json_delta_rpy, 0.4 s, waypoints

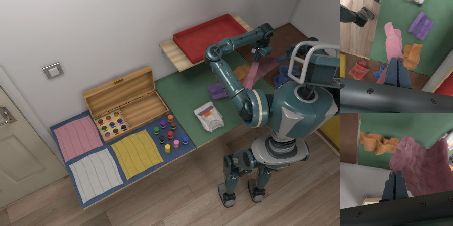R 450 -131 337, 31 46 -83, -84 54 -2, 2. L 405 52 418, 2 -5 -100, 89 45 0, 2. Base. Camera -598 735 1570, 53 -10 -84, -17 -99 2

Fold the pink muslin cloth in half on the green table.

{"right": {"position": {"x": -10.1, "y": -11.9, "z": 9.1}, "rotation": {"roll": -6.4, "pitch": 4.3, "yaw": 11.0}, "grip": 0.00}, "left": {"position": {"x": -11.6, "y": -3.1, "z": -11.5}, "rotation": {"roll": -0.5, "pitch": 0.0, "yaw": -3.7}, "grip": 0.00}, "base": {"forward": -0.1, "left": 0.1, "turn_left": 0.0}}
